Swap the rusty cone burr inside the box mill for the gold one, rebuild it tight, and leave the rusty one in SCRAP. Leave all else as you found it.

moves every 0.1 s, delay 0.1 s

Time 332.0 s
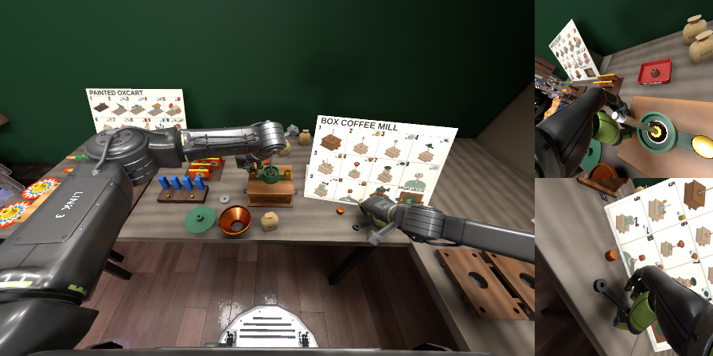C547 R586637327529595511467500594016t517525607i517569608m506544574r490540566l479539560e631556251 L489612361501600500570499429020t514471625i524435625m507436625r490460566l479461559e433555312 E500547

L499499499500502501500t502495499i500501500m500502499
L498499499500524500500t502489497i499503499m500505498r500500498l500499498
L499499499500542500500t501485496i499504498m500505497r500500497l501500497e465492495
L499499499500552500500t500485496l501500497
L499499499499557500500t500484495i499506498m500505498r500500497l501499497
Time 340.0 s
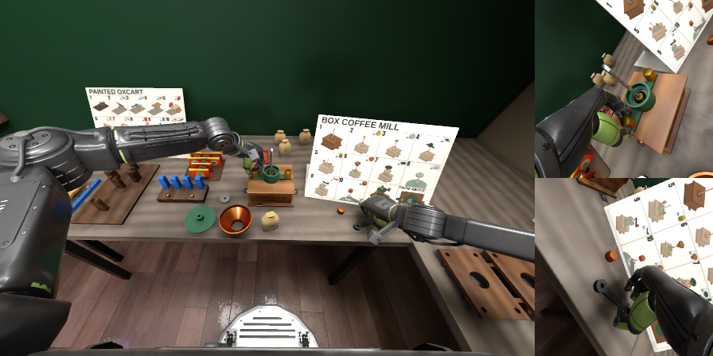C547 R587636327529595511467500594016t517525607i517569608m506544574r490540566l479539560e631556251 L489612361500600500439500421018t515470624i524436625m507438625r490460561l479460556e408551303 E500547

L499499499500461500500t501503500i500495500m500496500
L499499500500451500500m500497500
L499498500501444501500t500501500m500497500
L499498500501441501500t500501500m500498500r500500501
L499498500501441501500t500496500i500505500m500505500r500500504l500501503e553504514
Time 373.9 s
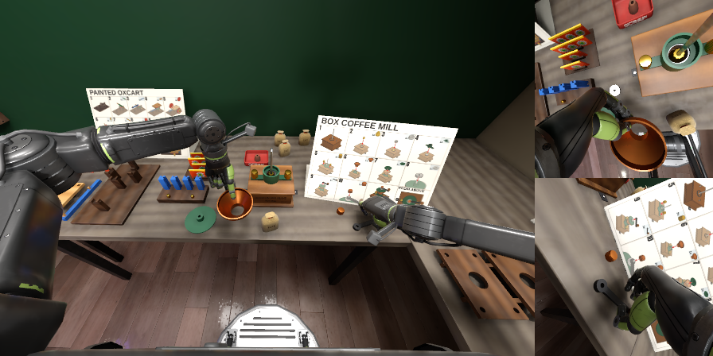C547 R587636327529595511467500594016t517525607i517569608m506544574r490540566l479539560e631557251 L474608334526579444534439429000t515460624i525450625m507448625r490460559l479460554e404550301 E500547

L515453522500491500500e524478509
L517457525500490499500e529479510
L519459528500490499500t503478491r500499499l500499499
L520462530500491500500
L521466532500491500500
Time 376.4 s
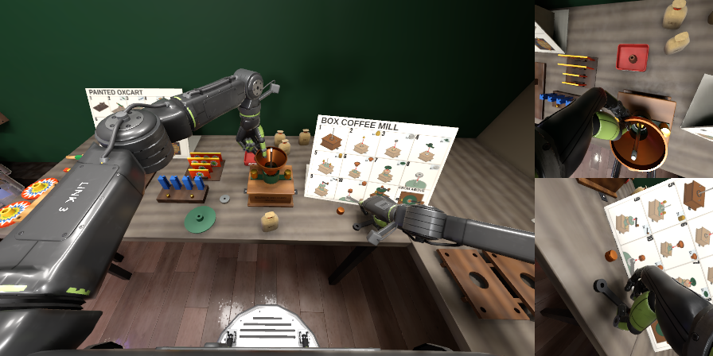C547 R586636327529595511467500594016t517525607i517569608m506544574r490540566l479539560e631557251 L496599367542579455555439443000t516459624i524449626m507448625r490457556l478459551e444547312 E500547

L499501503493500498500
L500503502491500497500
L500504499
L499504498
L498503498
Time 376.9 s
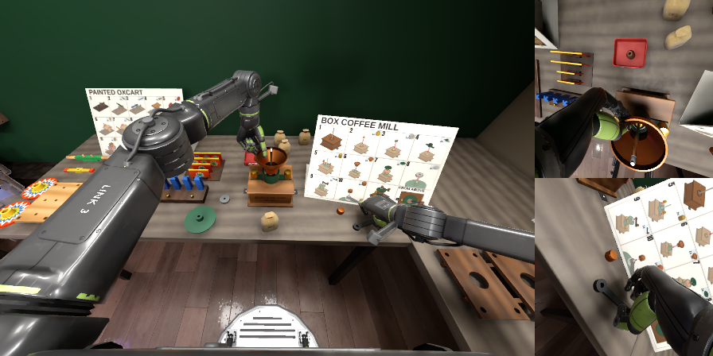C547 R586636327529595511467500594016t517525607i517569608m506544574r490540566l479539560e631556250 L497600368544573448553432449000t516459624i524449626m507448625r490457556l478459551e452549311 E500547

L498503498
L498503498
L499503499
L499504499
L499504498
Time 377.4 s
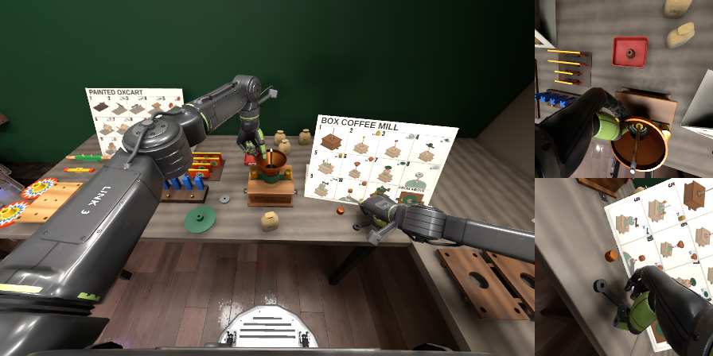C547 R586636327529595511467500594016t517525607i517569608m506544574r490540566l479539560e631557251 L497603368544573448553432449000t516459624i524449626m507448625r490457556l478459551e452551312 E500547

L499503498
L499502498
hold
L499498498
hold
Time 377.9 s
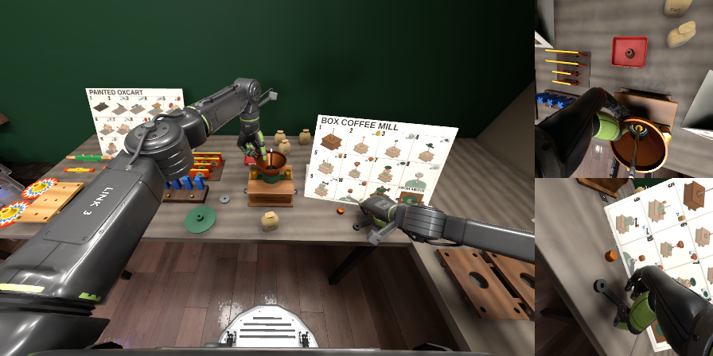C547 R586636327529595511467500594016t517525607i517569608m506544574r490540566l479539560e631557251 L497604369544573448553432449000t516460624i524449625m507448625r490457556l478459551e452552312 E500547

hold
hold
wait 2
Lt502486495i498507497m499506497
L498497499501500501500t500498500i500501500m500501500
L495491502504500504500t500502500i500498500m500498500
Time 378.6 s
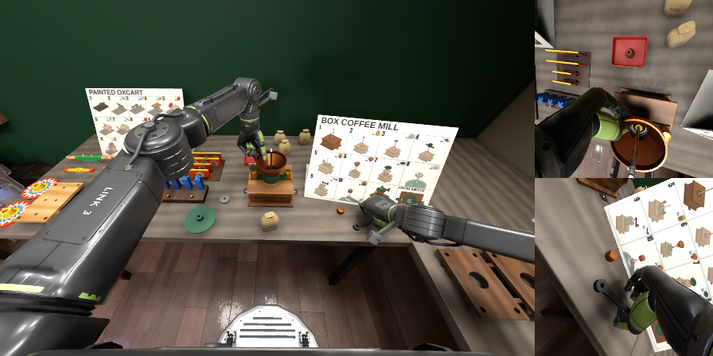C547 R586636327529595511467500594016t517525607i517569608m506544574r490540566l479539560e631557251 L497604368544573448553432449000t516460624i524449625m507448625r490457556l478459551e452552312 E500547

L492485506508500507500t500503500i500496500m500496500
L490481508510500509500t500507499i500490500m500492499r500501501l500501501
L490482508510501509500t500501500i500496500m500498500r500501502l501502502
L491485507507502506500t500510499i500490499m500491500r500503503l501502503
L491490504504504503500t500514500i500488500m499487501r500501505l501501505
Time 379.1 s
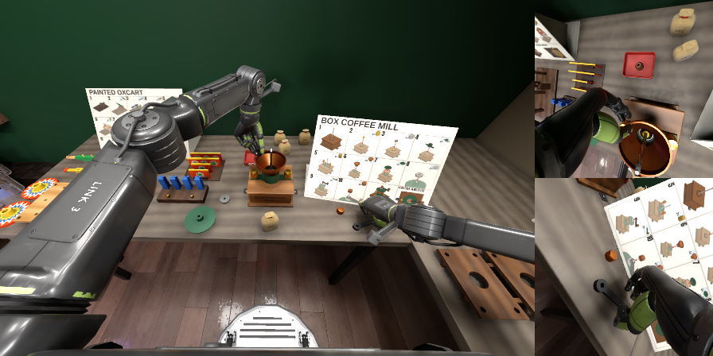C547 R586636327529595511467500594016t517525607i517569608m506544574r490540566l479539560e631557251 L493598373533585459560447440010t515466624i524441626m507441625r490458557l478460552e450546312 E500547

L487492498505507502500t500512500m499488500r500501504
L481494492507510502500t500505500l500500502
L476498486508512502500r500500502l500500502
L476501482509513502500r500500502e451493492
L478504479510514502500e454494490
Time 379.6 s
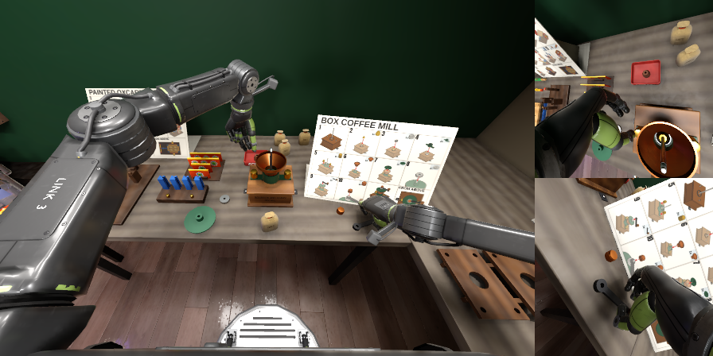C547 R586636327529595511467500594016t517525607i517569608m506544574r490540566l479539560e631557251 L484595371523591465553458426033t515478624i524429626m506429625r490460562l479461557e434542311 E500547

L479505478510515503500r500500502l500500502e458496488
L480506478509515503500r500500502
L480508478509514503500
L480508477509514502500r500500501
L480509477509514502500
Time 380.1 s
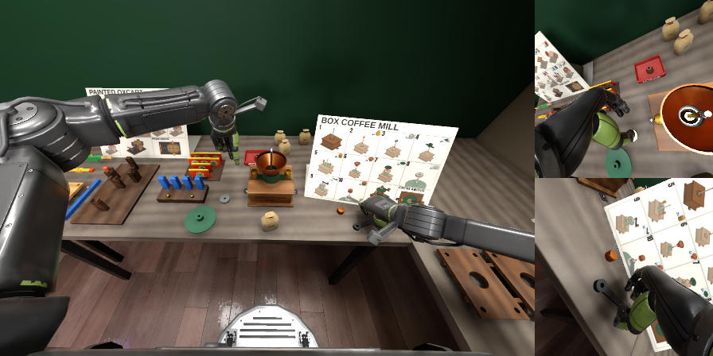C547 R587636327529595511467500594016t517525607i517569608m506544574r490540566l479539560e631556251 L473598361510597479532476408033t515478624i524429626m506429625r490460565l478461559e411540304 E500547

L480510477509514503500
L480510477509514503500
L480510477510514503500
L480512476509513503500e471506476
L476516472505509502500e472508474
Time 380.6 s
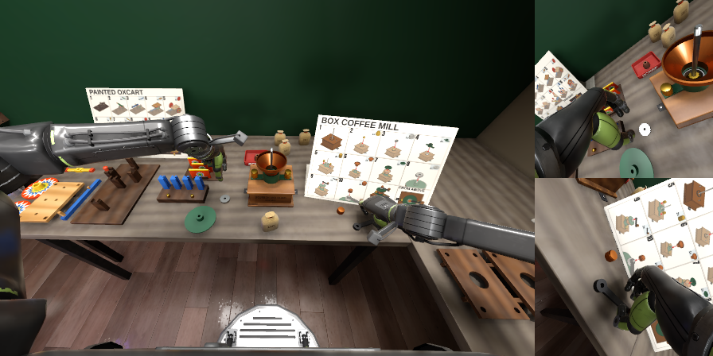C547 R587636327529595511467500594016t517525607i517569608m506544574r490540566l479539560e631556251 L462604349501600495507495400033t515477624i524429626m506429625r490460565l478461560e393544293 E500547

L471521468e470512470
L470525466e473515469
L472527468500500499500e476516468
L477527473e482514473
L483527480500500500500
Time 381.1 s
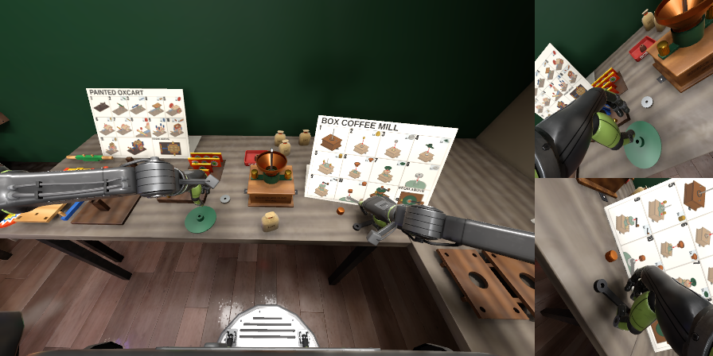C547 R587636327529595511467500594016t517525607i517569608m506544574r490540566l479539560e632557251 L447617333500600500499500400033t515477624i524429626m506429625r490460565l478461560e378550276 E500547

L491523490
L497518497
L500509499
hold
hold
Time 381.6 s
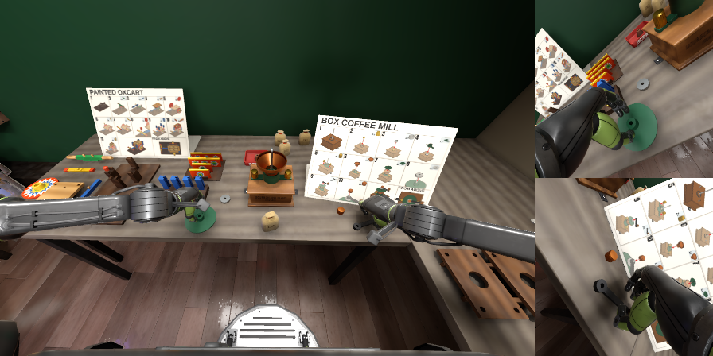C547 R587636327529595511467500594016t517525607i517569608m506544574r490540566l479539560e631557251 L443628328500600500499500400033t515477624i524429626m506429625r490460565l478461560e375555272 E500547

hold
L498504501
L498510502
L498512501
L499511500t500495500i500507499m500505500
L499506500500500500500t500489500i500513499m500512500
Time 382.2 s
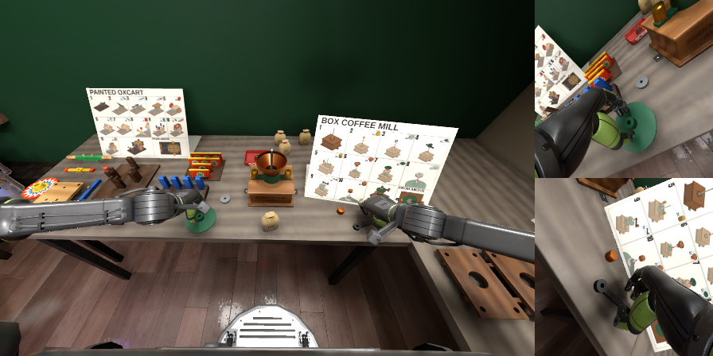C547 R587636327529595511467500594016t517525607i517569608m506544574r490540566l479539560e631557251 L442631329500600500499500400033t515477624i524429626m506429625r490460565l478461560e376557272 E500547

L500503499t500489500i500512500
Lt500491500i500504500m500505500
Lt500500499
Lt501492497i498505498m500503498l501500499
Lt502485495i498509497m499508497r500500497l501500497
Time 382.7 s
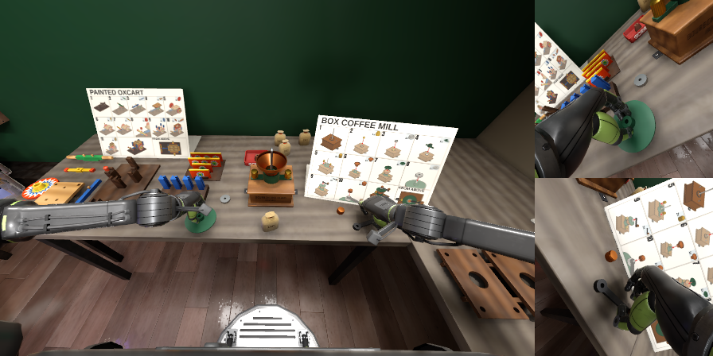C547 R587636327529595511467500594016t517525607i517569608m506544574r490540566l479539560e631557251 L442633329500600500499500400018t514471625i525438626m506438626r490460565l478461560e376558273 E500547

Lt503480494i498511496m499509496
hold
Lt503480494i498511496r500500497l501500497
Lt503481494
L500497499r500500497
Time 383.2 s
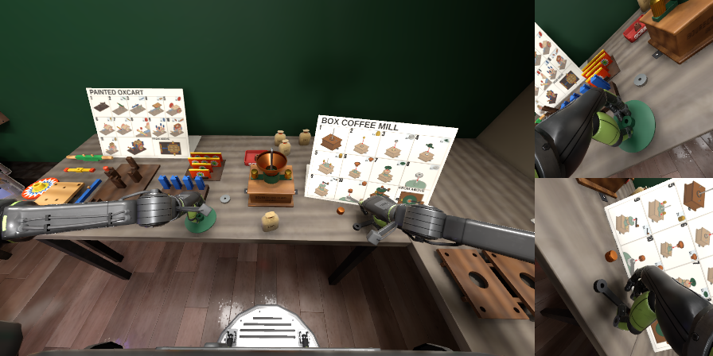C547 R587636327529595511467500594016t517525607i517569608m506544574r490540566l479539560e632557251 L442633329500600500499500400015t514470624i524439625m506440624r491460561l479461555e376558273 E500547

L499491499r499500497l500500498
L500482500
L504473502
Re500501500 L510467505i497512496r500499498l500499499e504484507
L519462509
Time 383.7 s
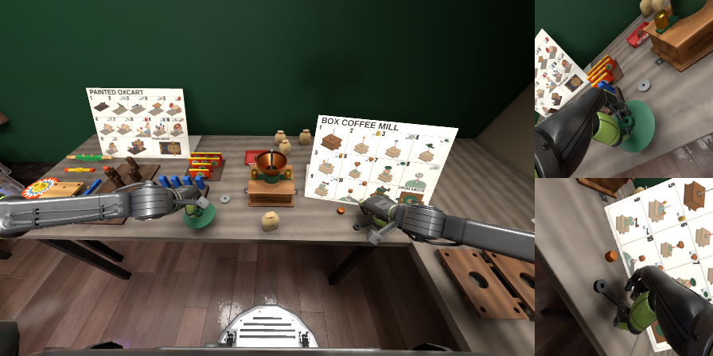C547 R587636327529595511467500594016t517525607i517569608m506544574r490540566l479539560e632557251 L443625330500600500499500400015t514470624i524438625m506440624r490460558l479461553e376556272 E500547

L526459513
L530459515r500499499l500499499
L531460516
L532461517e528476527
L533462517r500498499l500499499
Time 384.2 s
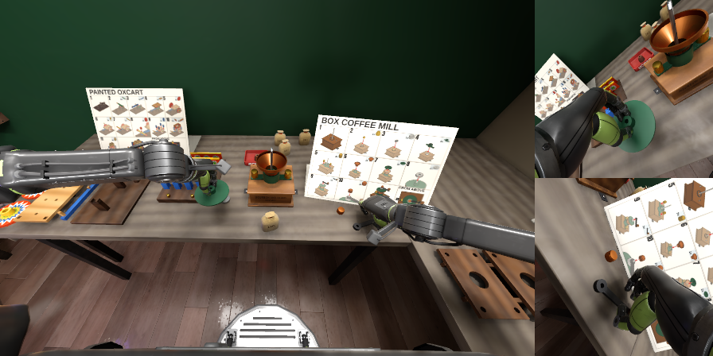C547 R587636327529595511467500594016t517525607i517569608m506544574r490540566l479539560e631557251 L458604338500600500499500400015t514470624i524438625m506440624r490459556l478459551e384545284 E500547

L534463517
L535464517
L536465518
L536467519e536481518
L537468519e538482516
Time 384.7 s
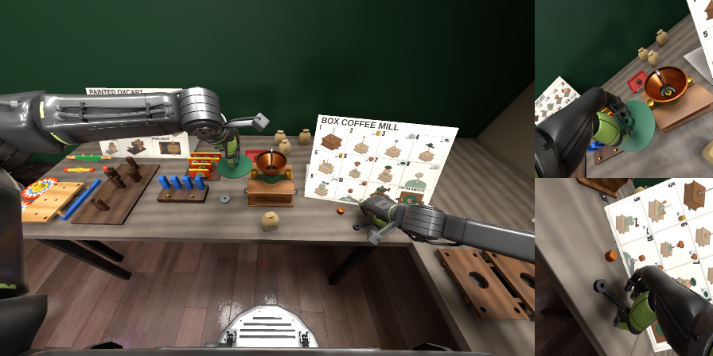C547 R587636327529595511467500594016t517525607i517569608m506544574r490540566l479539560e631557251 L478585348499600500498500400015t514470624i524438625m506440624r490457556l478458551e402534297 E500547

L538470519e540485515
L538475519e541489513
L536481519e540493511
L530492515e533499509
L522503511e524503507
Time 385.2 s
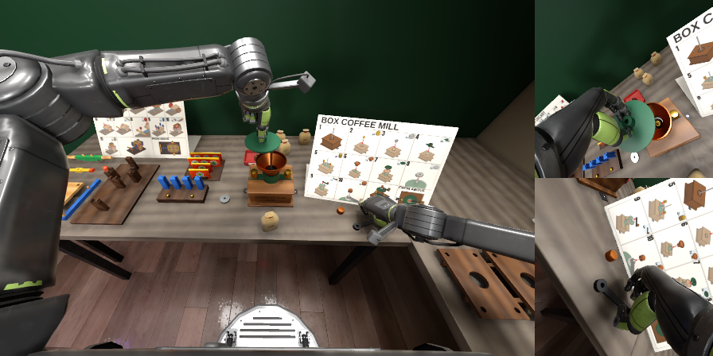C547 R586636327529595511467500594016t517525607i517569608m506544574r490540566l479539560e631557251 L498573358499600500498500400015t515470624i524438625m506440624r490457556l478458551e423527304 E500547

L511511506
L503513502
L499508500
hold
hold
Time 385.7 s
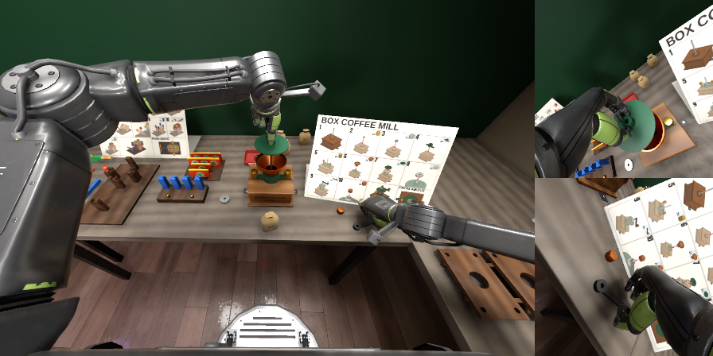C547 R586636327529595511467500594016t517525607i517569608m506544574r490540566l479539560e631557251 L503578361499600500498500400015t515470624i524438625m506440624r490457556l478458551e430529307 E500547

Lt502481494m500506498
hold
L499499498
L498499498
L498501498
L499503498
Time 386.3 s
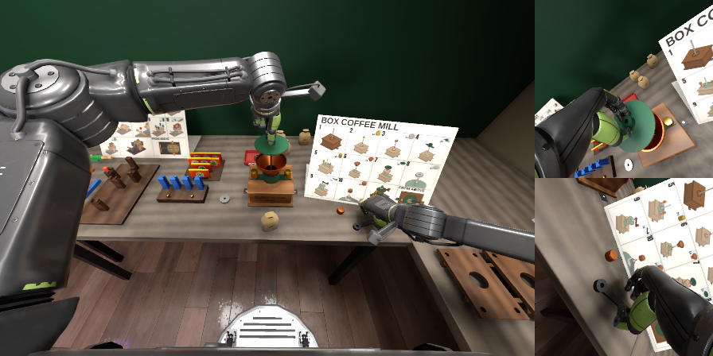C547 R586636327529595511467500594016t517525607i517569608m506544574r490540566l479539560e631557251 L503578361500600500498500400015t514469624i524438625m506440625r490457556l478458551e430529307 E500547

L499504498
L499504499
L499504499
L499504499
L499503499
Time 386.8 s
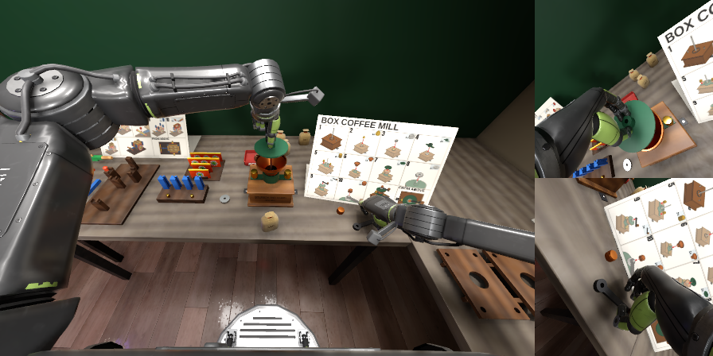C547 R586636327529595511467500594016t517525607i517569608m506544574r490540566l479539560e631557251 L503581361500600500499500400015t514469624i524438625m506440625r490457556l478458551e430531307 E500547

L499503499
L499503499
L499504499
L499504499
L498504499
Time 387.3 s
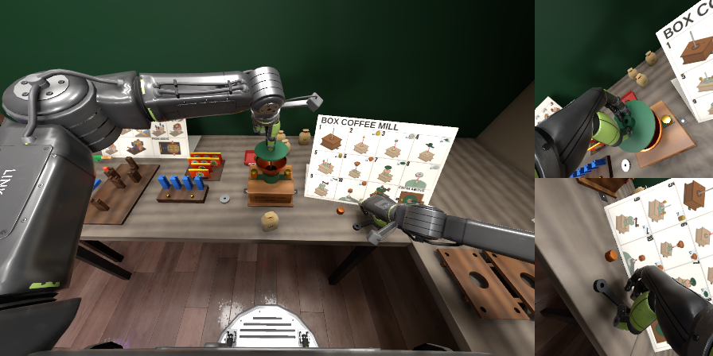C547 R586636327529595511467500594016t517525607i517569608m506544574r490540566l479539560e631557251 L503584361500600500498500400015t514469624i524438625m506440625r490457556l478458551e430532308 E500547

L498504499
L499504499
L499504499
L499504499
L499504499
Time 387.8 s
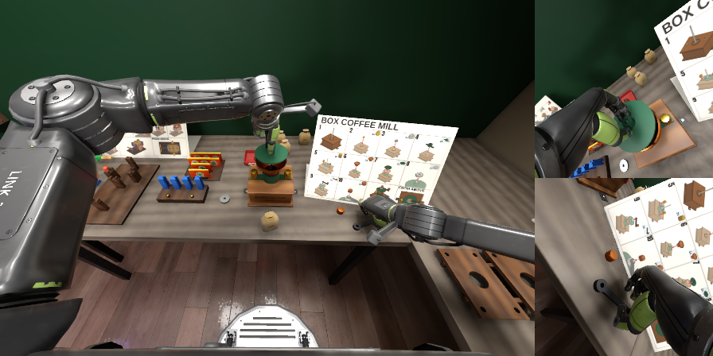C547 R586636327529595511467500594016t517525607i517569608m506544574r490540566l479539560e631557251 L503587360500600500499500400015t514469624i524438625m506440625r490457556l478458551e429534308 E500547

L499504499
L499504499
L499504499
L499504500e501500500
L499504500e501499500
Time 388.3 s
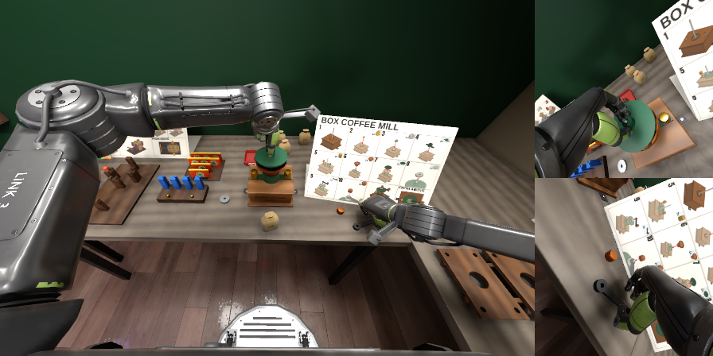C547 R586636327529595511467500594016t517525607i517569608m506544574r490540566l479539560e631557251 L503590360500600500498500400015t514470624i524438625m506440625r490457556l478458551e429535309 E500547

L499503499
L498504499
L498504499
L499504499
L499504499
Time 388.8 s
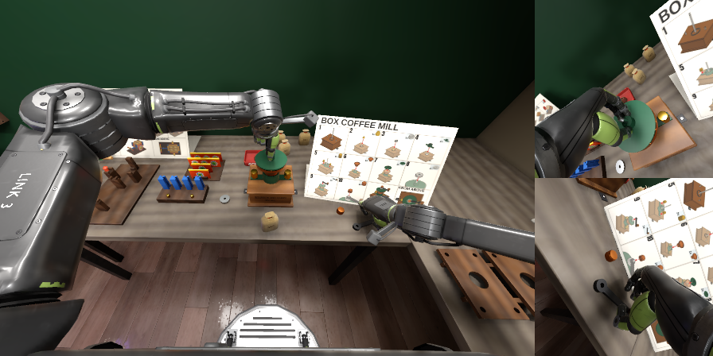C547 R586636327529595511467500594016t517525607i517569608m506544574r490540566l479539560e631557251 L503593360500600500498500400015t514470624i523438625m506440625r490457556l478458551e429536309 E500547

L499503499
L499498499
hold
hold
hold
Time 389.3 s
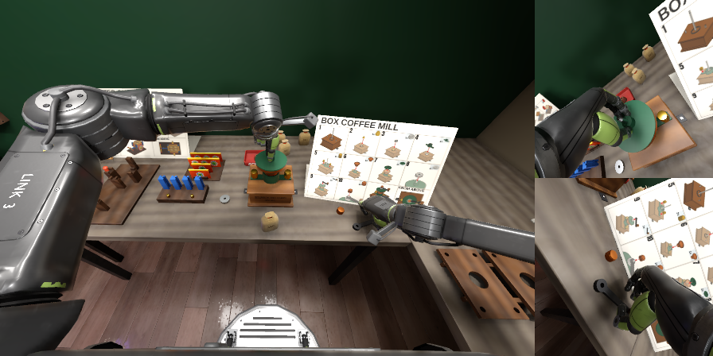C547 R586636327529595511467500594016t517525607i517569608m506544574r490540566l479539560e631557251 L503594361500600500499500400015t514470624i523438625m506441625r490457556l478458551e430537309 E500547

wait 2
Lt503487496i499509497m500504498
L498497499t501496499i500503499m500501499
L498491499t500501500i500499500m500499500
L498483499500501500500
L494478498500502500500t500502500i499497500m500497500
L486479496500503500500t500512500i500488500m500486500r500502504l500501503
L473487493500505500500t500514500i500485500m500483500
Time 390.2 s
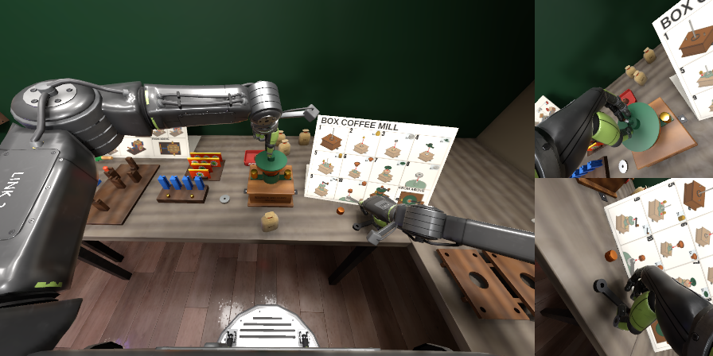C547 R586636327529595511467500594016t517525607i517569608m506544574r490540566l479539560e631557251 L502588360499600500497500400018t514471624i524437625m506439625r490457556l478458551e428534308 E500547

L461498490500507499500t501511500r500502507l501502506
L454510488500508499500l500501503e454507484
L453519488499508500500m501498500l500500503e454511481
L456526488499508500500r500500502l500500502e457517480
L459532489500508500500r500500502e461520479
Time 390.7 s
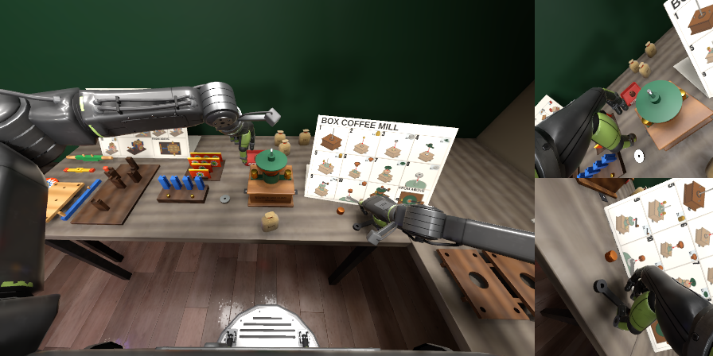C547 R586636327529595511466500594016t517525607i517569608m506544574r490540566l479539560e631557251 L482589356500600500485500401047t515485624i524422625m506422625r490459563l478460556e407536300 E500547

L464538491500508500500e467521480
L469542492500508500500r500500502l501500501
L475546493500508500500
L481548494500508500500
L487546496500506500500l500501501
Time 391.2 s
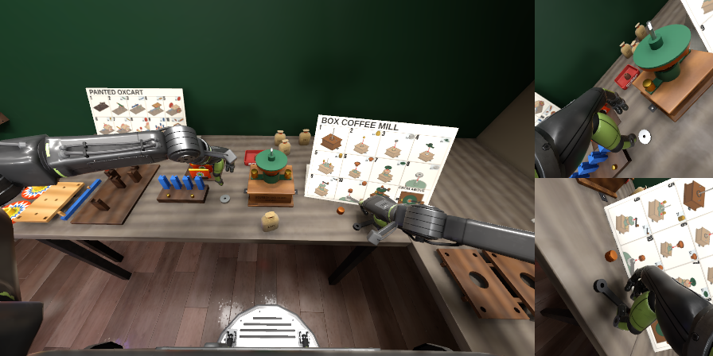C547 R587636327529595511467500594016t517525607i517569608m506544574r490540566l479539560e631557251 L464611352500600500470500405048t515485624i524422625m507422625r490460566l479460558e390548290 E500547

L493540498500503500500e500517500
L497530498
L499520499
L500510499
hold
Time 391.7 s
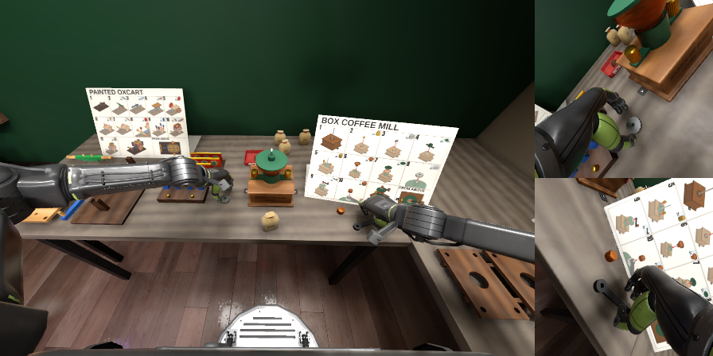C547 R587636327529595511467500594016t517525607i517569608m506544574r490540566l479539560e631557251 L461630351500600500464500407048t515485624i524422625m507422625r490460566l479461559e389557289 E500547

hold
L498504499
L497509499
L497511499
L499510499t500494500i500506500m500505500
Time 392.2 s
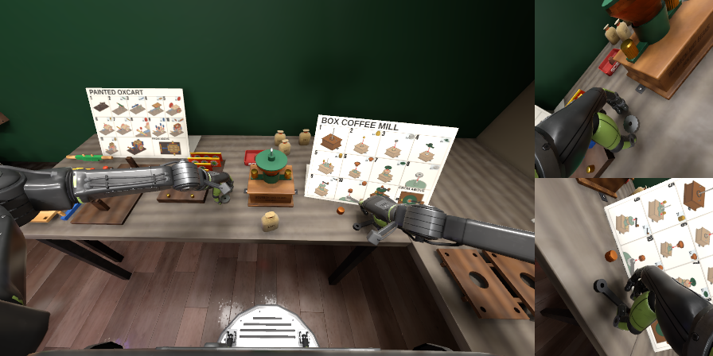C547 R587636327529595511467500594016t517525607i517569608m506544574r490540566l479539560e631557251 L460633351500600500464500407048t515485624i524422625m507422625r490460566l479461559e389559289 E500547

L500506499t500488500i500512500m500511500
Lt500488500i500512500m500511500
L499500499t500499500i500501500m499500500
Lt501494499i499502499m500500499r500500499l500500499
Lt501487497i499505498m500503498r500500497l501500497
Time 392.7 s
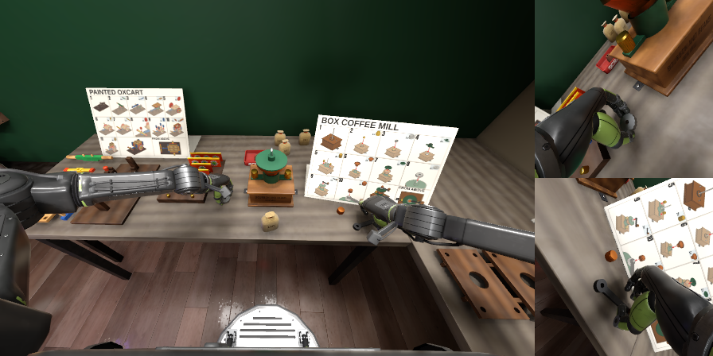C547 R587636327529595511467500594016t517525607i517569608m506544574r490540566l479539560e631557251 L460637351500600500464500407032t515477625i524431626m506430625r490460566l479461559e389561290 E500547

L499499500t501484496i499508498m500506498
Lt501486496r500500497l501499497
Lt501485496i499510498m500508498r500500497l501500497
Ll500500498
Lr499500497l500500498
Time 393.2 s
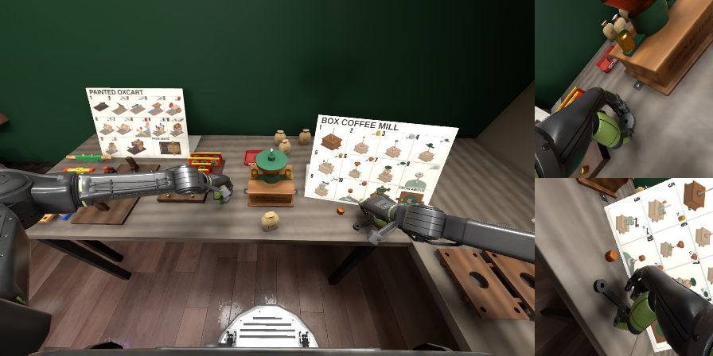C547 R587636327529595511467500594016t517525607i517569608m506544574r490540566l479539560e631557251 L460637351500600500464500407029t515474624i524431625m506430624r491460562l479461555e389561290 E500547

L500497499r499500497l500500498
L499490499
L499481500r500499497l500499498
L501469500500498500500e499484500
L504459501500495500500e500479502
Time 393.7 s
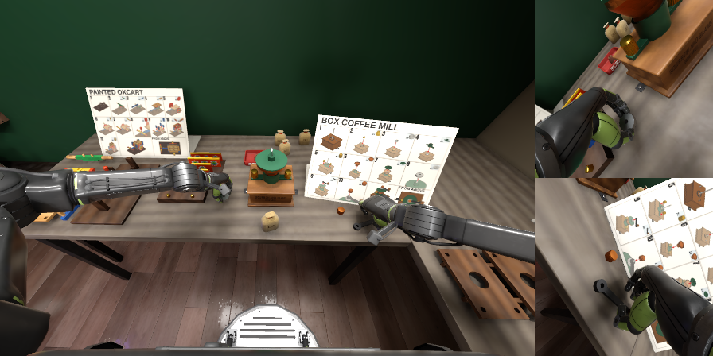C547 R587636327529595511467500594016t517525607i517569608m506544574r490540566l479539560e631557251 L460633351500600500464500407029t515475624i524431625m507430625r490460558l479460552e389559289 E500547

L508452502500494500500e503477503
L513449503500493500500m499508498r500499499l500499499e510476508
L519448505500492500500e515476512
L523450506500492500500e519476514
L527454508500492500500r500498499e526476517
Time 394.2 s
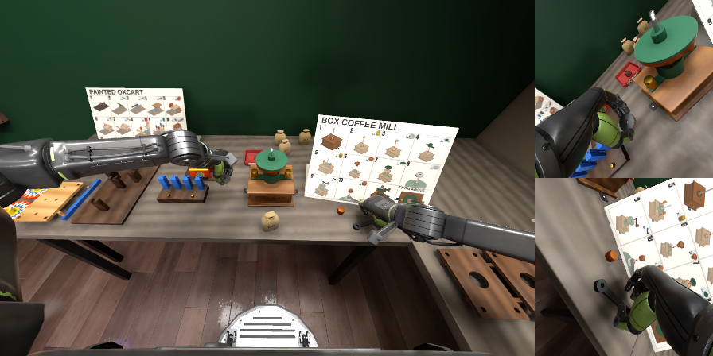C547 R587636327529595511467500594016t517525607i517569608m506544574r490540566l479539560e631557251 L466608353500600500476500403029t515475624i524431625m506431625r490458556l478459551e392547292 E500547

L530456509500493500500e531476518
L534458510500493500500e535477518
L536461510500492500500e540479518
L539466511500492500500e544480516
L540471512500493500500
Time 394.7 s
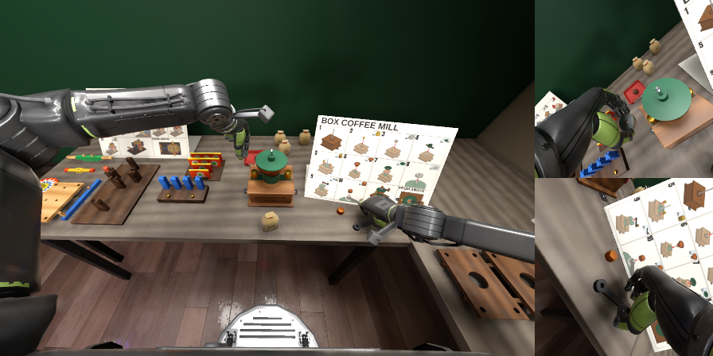C547 R587636327529595511467500594016t517525607i517569608m506544574r490540566l479539560e631557251 L483585358500600500490500400029t515475624i524432625m506431625r490457556l478459551e409535301 E500547

L535483510500496500500
L528494508501498500500
L516504505
L506510501
L501508499
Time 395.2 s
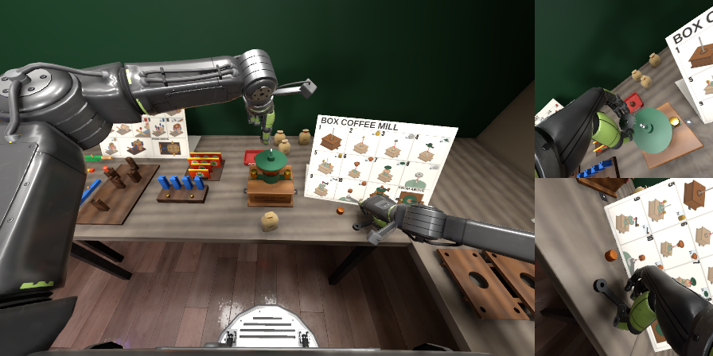C547 R586636327529595511467500594016t517525607i517569608m506544574r490540566l479539560e631557251 L500578363500600500498500400029t515475624i524432625m506431625r490457556l478459551e427531307 E500547

hold
hold
hold
hold
L501499497
L502499496
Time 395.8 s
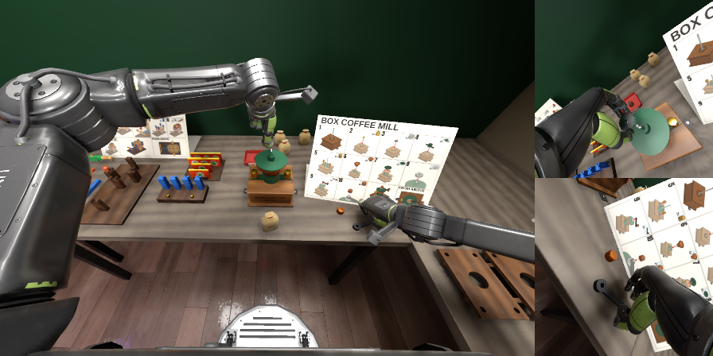C547 R586636327529595511467500594016t517525607i517569608m506544574r490540566l479539560e631557251 L501581363500600500497500400029t515475624i524432625m506431625r490457556l478459551e428532307 E500547

L503498495
L503498495
L503498495
L503498496
L503499496
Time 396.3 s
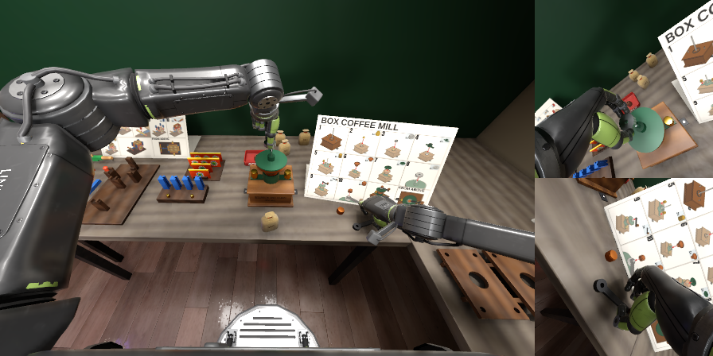C547 R586636327529595511467500594016t517525607i517569608m506544574r490540566l479539560e631557251 L503581361500600500497500400029t515475624i524432625m506431625r490457556l478459551e429532307 E500547

L502500496
L500502497
L499504499
L499504499
L499504499
